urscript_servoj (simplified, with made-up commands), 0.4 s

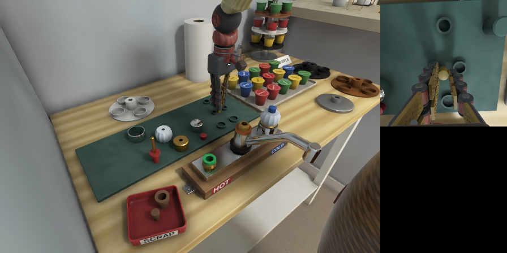R joints 3 32 35 79 0 34 -2, 647 -27 55, 0 0 -100, -1 -100 0, 16. Torso joints 414. Camera 174 451 471, 63 -46 -62, -60 -80 -2
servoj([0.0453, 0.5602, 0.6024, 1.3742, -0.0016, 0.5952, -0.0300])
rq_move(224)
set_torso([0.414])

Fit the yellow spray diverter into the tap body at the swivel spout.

servoj([0.0436, 0.5320, 0.5986, 1.3909, -0.0016, 0.6102, -0.0284])
rq_move(243)
